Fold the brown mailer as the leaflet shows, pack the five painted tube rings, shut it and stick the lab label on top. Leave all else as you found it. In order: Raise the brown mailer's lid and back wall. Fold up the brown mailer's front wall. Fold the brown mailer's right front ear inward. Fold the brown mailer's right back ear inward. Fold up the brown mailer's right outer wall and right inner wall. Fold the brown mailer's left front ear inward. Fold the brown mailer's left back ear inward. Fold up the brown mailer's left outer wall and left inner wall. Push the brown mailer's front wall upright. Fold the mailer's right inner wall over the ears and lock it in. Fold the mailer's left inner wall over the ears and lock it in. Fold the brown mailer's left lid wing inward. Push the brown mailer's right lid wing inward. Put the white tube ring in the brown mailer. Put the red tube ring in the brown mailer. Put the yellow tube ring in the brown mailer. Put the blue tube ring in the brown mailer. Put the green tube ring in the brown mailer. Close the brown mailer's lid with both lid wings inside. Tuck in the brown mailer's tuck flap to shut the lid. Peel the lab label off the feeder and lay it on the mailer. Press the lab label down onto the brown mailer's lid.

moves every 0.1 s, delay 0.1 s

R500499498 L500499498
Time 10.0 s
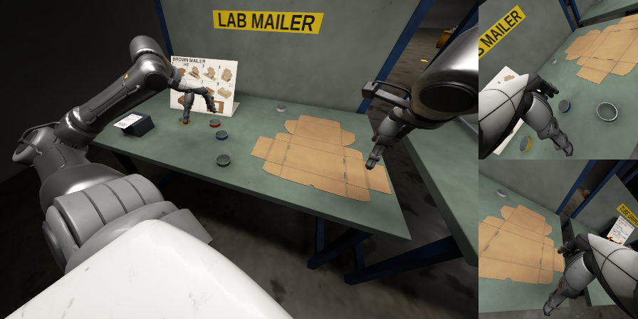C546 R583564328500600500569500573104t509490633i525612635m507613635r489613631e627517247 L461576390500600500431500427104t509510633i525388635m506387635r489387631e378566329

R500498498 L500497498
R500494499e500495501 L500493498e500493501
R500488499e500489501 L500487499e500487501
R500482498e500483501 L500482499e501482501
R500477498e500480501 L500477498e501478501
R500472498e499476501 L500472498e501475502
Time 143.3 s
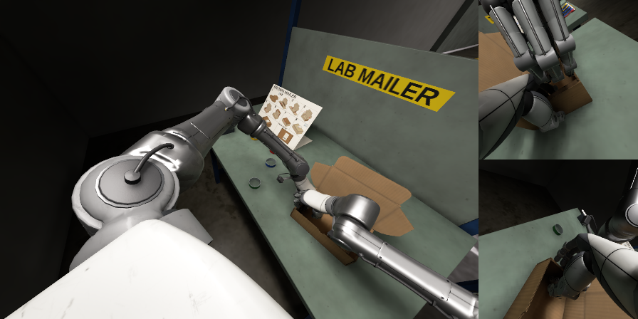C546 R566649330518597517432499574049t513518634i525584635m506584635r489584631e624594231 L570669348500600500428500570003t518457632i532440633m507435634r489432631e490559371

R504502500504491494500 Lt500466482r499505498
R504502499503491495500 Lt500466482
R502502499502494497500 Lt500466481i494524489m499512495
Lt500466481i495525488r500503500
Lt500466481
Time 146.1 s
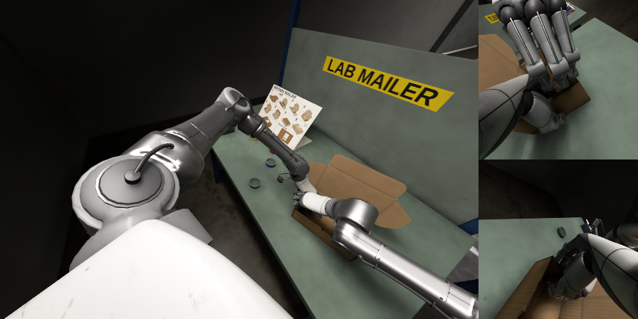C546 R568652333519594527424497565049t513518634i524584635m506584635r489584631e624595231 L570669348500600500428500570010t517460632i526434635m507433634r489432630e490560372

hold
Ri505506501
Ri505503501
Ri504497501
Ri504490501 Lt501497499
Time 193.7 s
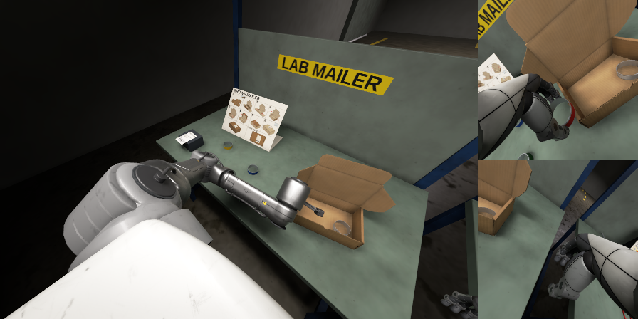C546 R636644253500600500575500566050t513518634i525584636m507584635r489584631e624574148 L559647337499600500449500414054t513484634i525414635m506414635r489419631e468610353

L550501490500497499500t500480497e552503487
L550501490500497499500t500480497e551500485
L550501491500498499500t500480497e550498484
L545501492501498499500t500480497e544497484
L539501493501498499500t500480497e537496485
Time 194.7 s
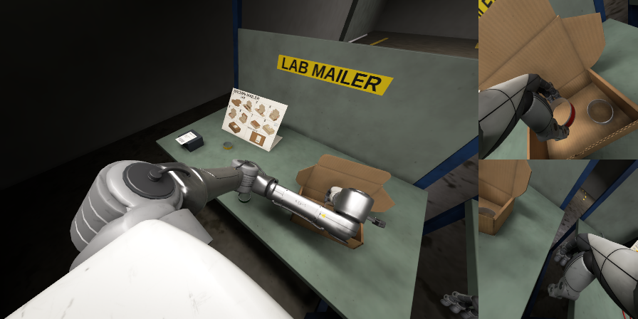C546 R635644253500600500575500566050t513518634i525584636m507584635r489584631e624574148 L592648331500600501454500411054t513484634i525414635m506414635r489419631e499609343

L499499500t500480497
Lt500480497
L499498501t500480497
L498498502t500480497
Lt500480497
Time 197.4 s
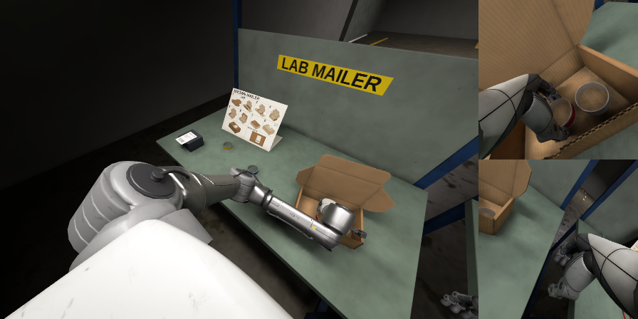C546 R635644253500600500575500566050t513518634i525584636m507584635r489584631e624574148 L592670332500600501454500411059t512487634i525411636m507412636r489417631e496615338

Lt499508500i500493500m500493500r500489500
Lt499509500i500491500m499490500r500486500
Lt499509500i500491500m499491500r500487500
Lt499505500r500492500
hold
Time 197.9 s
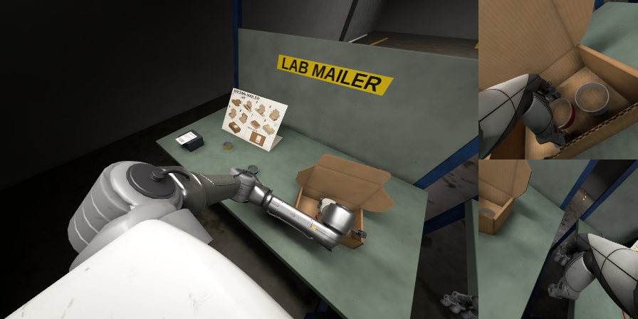C546 R635644253500600500575500566050t513518634i525584636m507584635r489584631e624574148 L592670332500600501454500411082t511498634i525400636m506400636r489400631e496615339

hold
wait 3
L499494500
L499481500
L499467500
L498457499e507487510
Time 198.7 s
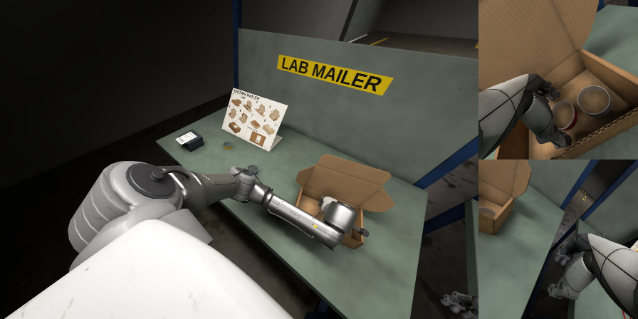C546 R635644253500600500575500566050t513518634i525584636m507584635r489584631e624574148 L592663332500600501454501411083t511499634i525399636m506399636r489399631e496614340

L493456500e504487512
L480463503500499500500e492491514
L464474506
L452486508499498501500
L446494510499498501500
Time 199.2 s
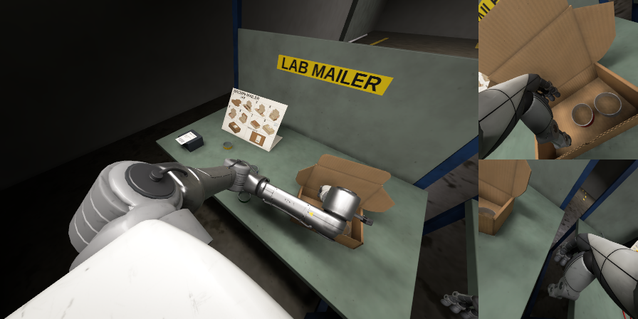C546 R635644253500600501575500566050t513518634i525584636m507584635r489584631e624574149 L582647333501600501455501411083t511499634i525399636m506399636r489399631e492611346

L443498510500498501500e453503513
L443498510500498501500e451500512
L444498509500498501500e450498510
L444498509500497501500e449496508
L443498510e447494506
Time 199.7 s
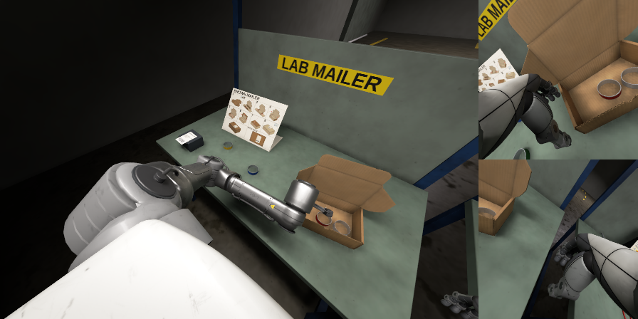C546 R636644253500600501575500566050t513518634i525584636m507584635r489584631e624574148 L552646339501600500459501409083t511499634i525399636m506399636r489399631e462612352

L444498513500498501500e445490505
L447500517500498501500e444485505
L453501524500497500500e447479505
L461502533500497500500e451474506
L469503540e458471506
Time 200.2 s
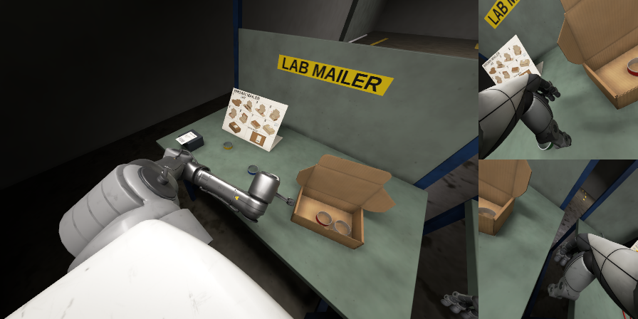C546 R636644253500600501575500566050t513518634i525584636m507584635r489584631e624574148 L527646350501600501462501407083t511499634i525399636m506399636r489399631e434603355

L475504544500498501500e465471506
L478504545500498500500e471471505
L479504546500498500500
L479503546500498500500
L479503546500498499500
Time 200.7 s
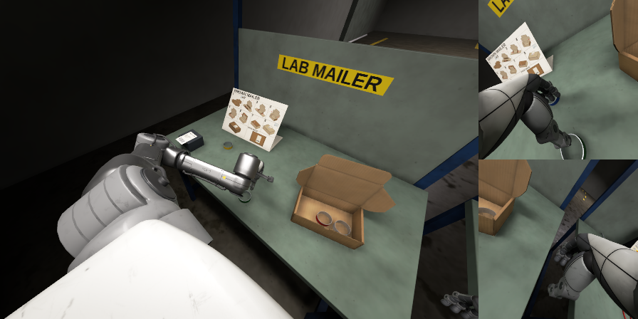C546 R636644253500600500575500566050t513518634i525584636m507584635r489584631e624574148 L516648373499600500465499406083t511499634i525399636m506399636r489399631e418588357

L479504546501498499500
L479504546501497500500e488481502
L479504546e491482502
L480503546501498499500e493486501
L479504545501498499500e495488501
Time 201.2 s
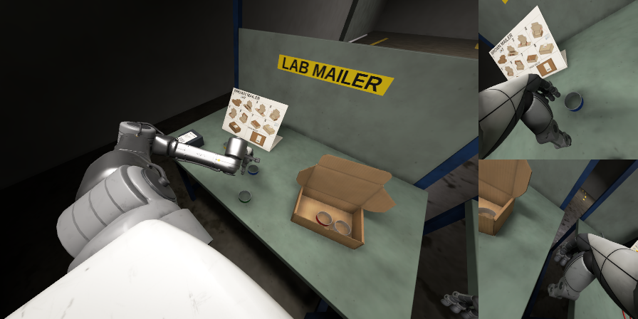C546 R636644253500600500575500566050t513518634i525584636m507584635r489584631e624574148 L505651398500600500468500405083t511499634i525399636m506399636r489399631e412578358

L479505545501498500500
L479504546501498500500
L480504545501498500500
L480503546501498499500
L480504545501498499500
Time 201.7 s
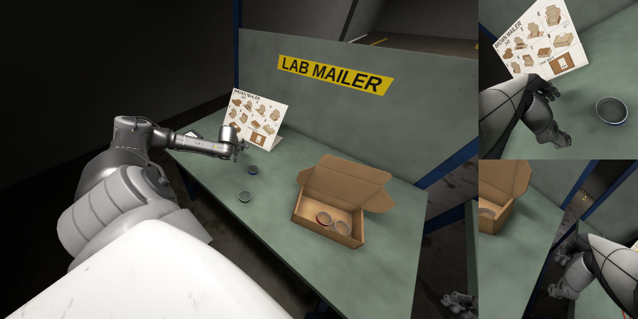C546 R636644253500600500575500566050t513518634i525584636m507584635r489584631e624574148 L495653422500600500472500404083t511499634i525399636m506399636r489399631e412575359

L480504545501498500500
L480504545501498500500e514501508
L481504545501498500500e517501509
L481504545501498500500
L482504542501498500500
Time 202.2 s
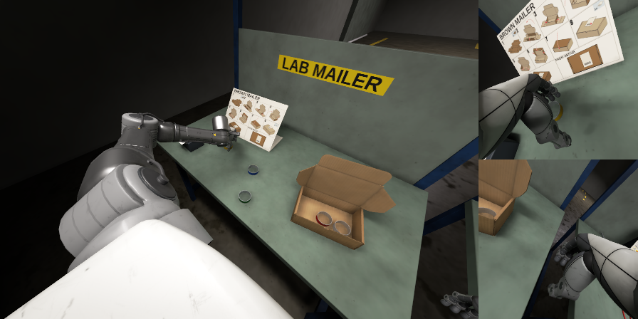C546 R636644253500600500575500566050t513518634i525584636m507584635r489584631e624574148 L485656446500600499475500403083t511499634i525399636m506399636r489399631e418574362

L483503537501498501500
L488503527
L494501514501499500500
hold
hold
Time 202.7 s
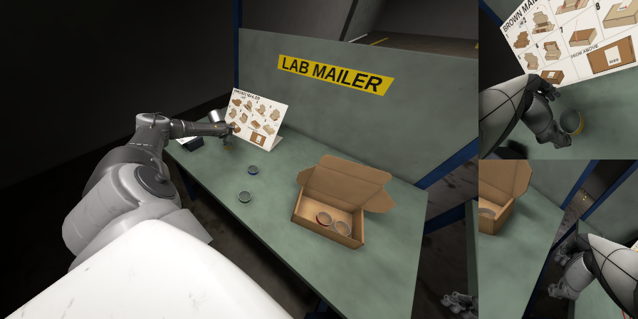C546 R636644252500600500575500566050t513518634i525584636m507584635r489584631e624574148 L479657458501600500477500403083t511499634i525399636m506399636r489399631e425576365

hold
hold
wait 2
L500499498
hold
L500499498
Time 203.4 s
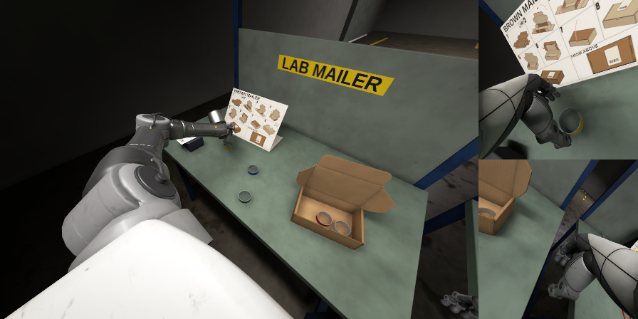C546 R636644252500600500575500566050t513518634i525584636m507584635r489584631e624574148 L479657458500600500477500403083t511499634i525399636m506399636r489399631e425576365

hold
Lt500499500m500501500r500501500
L499506500t501495500i500503500m500504500r500505500
L498514500m500505500
L498521500t501495500i500503500m500505500r500505500
L499523500t501495500i500503500m500505500r500505500
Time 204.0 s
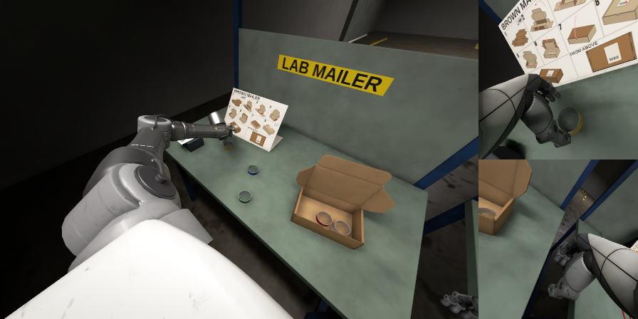C546 R636644252500600500575500566050t513518634i525584636m507584635r489584631e624574148 L479661458500600500477500403076t511494634i525402636m506404636r489404631e427580364

L499522500t501495500i500503500m500505500r500505500
L500520499t501495501i500503500m500505500r500505500
L500512498t501495501i500503500m500505500r500505500
L500504498t501496500i500503500m500505500r500505500
Li500504500m500505500r500505500
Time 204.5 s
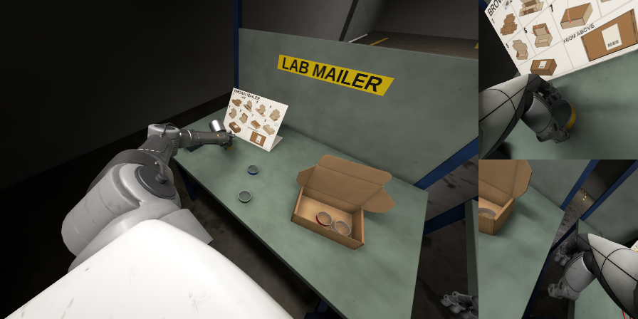C546 R636644252500600500575500566050t513518634i525584636m507584635r489584631e624574148 L479671459500600500477500403062t512487635i525406636m506411636r489411631e431586363

Lt500497500m500502500r500505500
Lt500502500i500504500m500500499r500505500
Li500504500r500505500
Li500504500r500505500
Li500505500r500505500
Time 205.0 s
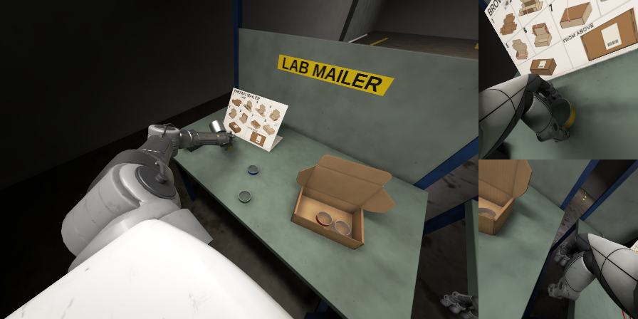C546 R636644252500600500575500566050t513518634i525584636m507584635r489584631e624574148 L479671459500600500477500403059t512488634i525412636m506413635r489419631e431586363

Li500505500r500505500
Lt500498500i500501500r500498500
Lt501489499i499504499m500502500r500495500
L499498499t501481498i499508499m500504500
L499487499t501479497i499512498m500505499
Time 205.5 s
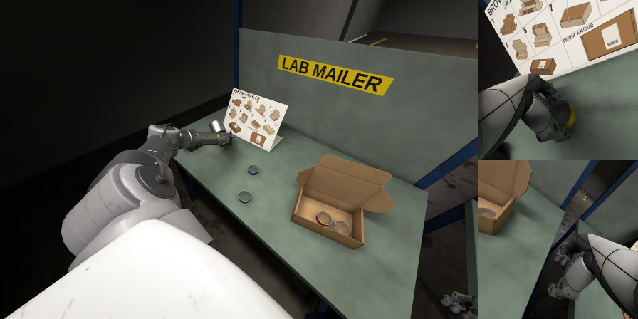C546 R636644252500600500575500566050t513518634i525584636m507584635r489584631e624574148 L479671459500600500477500403056t513486634i525414636m506413635r489420631e431586363

L500473497t501481497i499513498
L505467486500502500500t501480497i499516498m500508499r500502500e480477502
L509471471500504500500t501480497i499515498m500507499
L513479458500506500500t501480497
L516485453499507500500t501479497
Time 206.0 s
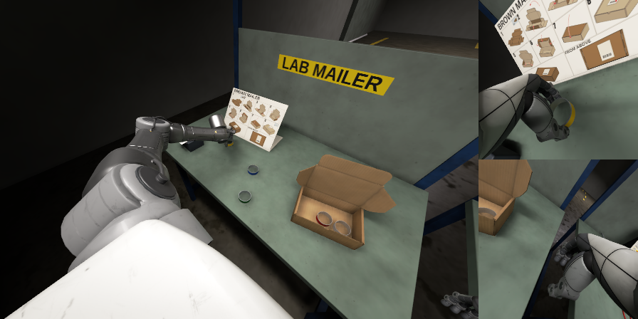C546 R636643252500600500575500566050t513518634i525584636m507584635r489584631e624574148 L481659451500600501473501404054t513485634i526414636m506415635r489420631e419576362

L517489450499507500500t501479497
L518490450499507500500t501479497
L518491449499508500500t501479497
L518490450499508499500t501479497e487489495
L517491450498507499500t501479497
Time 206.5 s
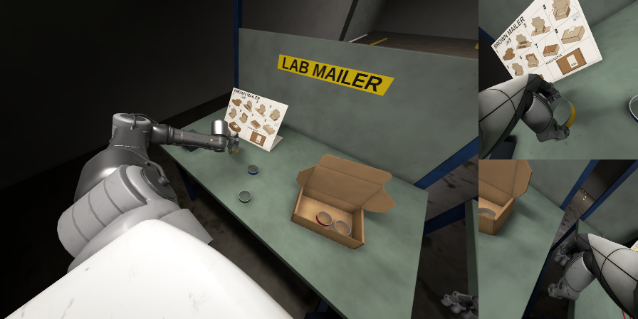C546 R636644253500600500575500566050t513518634i525584636m507584635r489584631e625574148 L491654426500600502461501408054t513485634i526414636m506415635r489421631e409571358

L517491450498507500500t501479497
L517491450499508500500t501479497
L517490450499508500500t501479497
L517490450499507500500t501479497
L518490450499507500500t500479497
